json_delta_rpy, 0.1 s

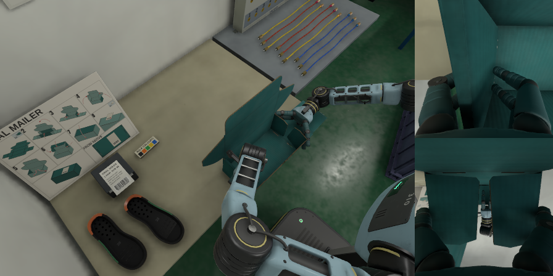R 458 -120 874, 2 99 -17, -100 2 0, 112, tips 18 -89 117, 19 88 118, -19 94 113, -19 -94 113. L 449 136 842, 0 1 -100, -3 -100 -1, 30, tips 18 22 129, 19 -23 129, -19 -23 129, -19 21 129. Base. Camera 325 432 1722, 35 -33 -88, -70 -72 -1

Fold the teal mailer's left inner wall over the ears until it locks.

{"left": {"position": {"x": 0.1, "y": 1.9, "z": 0.0}, "grip": 0.07, "thumb": {"thumb_x": 0.0, "thumb_y": -1.3, "thumb_z": -0.5}, "index": {"index_x": 0.0, "index_y": 1.6, "index_z": -0.8}, "middle": {"middle_x": 0.0, "middle_y": 1.6, "middle_z": -0.8}, "ring": {"ring_x": 0.0, "ring_y": -1.3, "ring_z": -0.6}}}
